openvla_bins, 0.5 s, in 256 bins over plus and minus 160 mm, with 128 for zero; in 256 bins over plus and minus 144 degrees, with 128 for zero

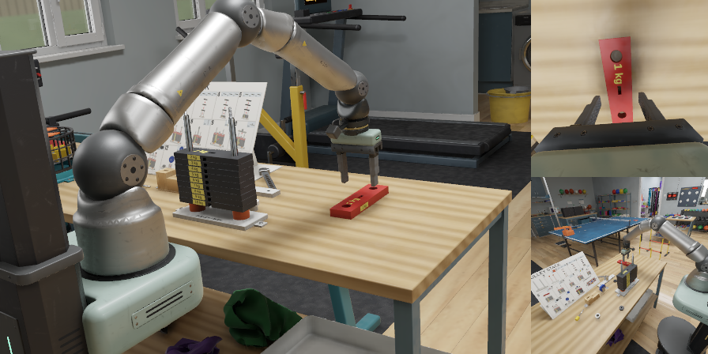R 224 5 1498, 13 93 34, -81 -10 58, 68. Base. Camera 1294, -9 -95 -28

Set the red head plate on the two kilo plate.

132 162 139 128 128 128 158 128 128 128
